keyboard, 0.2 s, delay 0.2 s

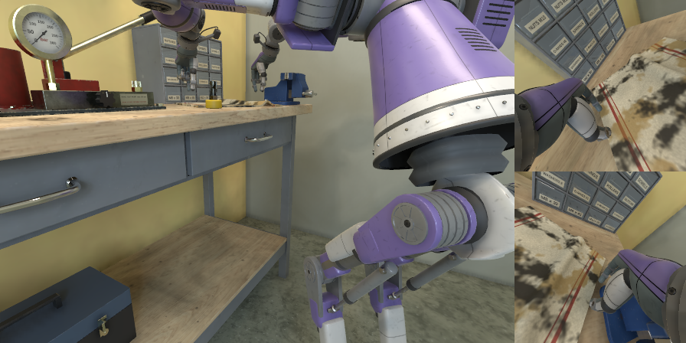R 6 -26 1117, 0 100 0, -47 0 88, 22, tips 15 21 124, 15 73 125, 6 44 74, -10 40 66. L -234 -25 988, 0 100 0, 47 0 -88, 23, tips 15 -21 124, 16 -73 125, 6 -44 74, -10 -40 67. Camera 939, 0 27 96, 100 -1 0

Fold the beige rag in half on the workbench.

R> a1 f6 w1 L> a2 f6 w1
